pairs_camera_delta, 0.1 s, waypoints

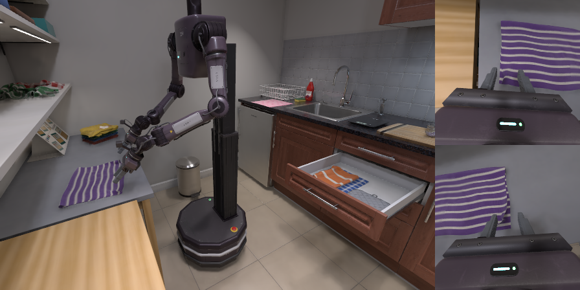R -573 29 1231, -64 77 3, -35 -32 88, 45. L -458 147 947, -66 75 7, -35 -39 85, 45. Base. Camera 1356, -2 -92 -39

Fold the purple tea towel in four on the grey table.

R: position x=+2 y=-10 z=-3 rotation rx=-0.1 ry=+0.1 rz=+0.3 | L: position x=+2 y=-10 z=-3 rotation rx=-0.1 ry=+0.1 rz=+0.4 grip=+1
